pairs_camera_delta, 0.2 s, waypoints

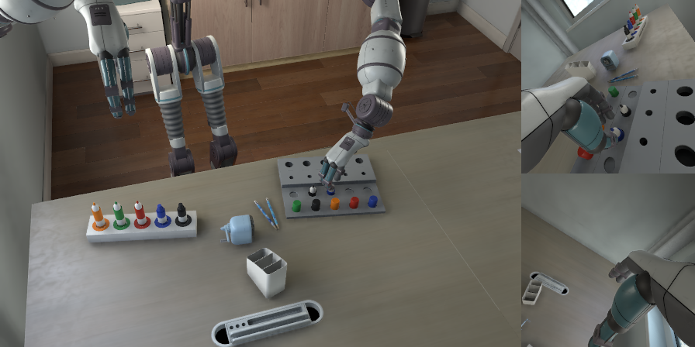R -271 -172 971, -1 71 70, 25 68 -69, 119, tips 21 -14 152, 30 130 154, 6 130 155. L 232 19 1568, -7 74 67, 68 -46 58, 27, tips 21 -35 154, 34 -82 155, 9 -82 154. Camera 1932, 1 -71 -70

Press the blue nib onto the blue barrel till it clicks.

R: position x=+0 y=+1 z=+0 rotation rx=+0.1 ry=+0.0 rz=+0.0 | L: position x=-1 y=+17 z=+18 grip=-9 thumb thumb_x=+0 thumb_y=-6 thumb_z=-1 index index_x=+0 index_y=+5 index_z=+0 middle middle_x=+0 middle_y=+4 middle_z=+0
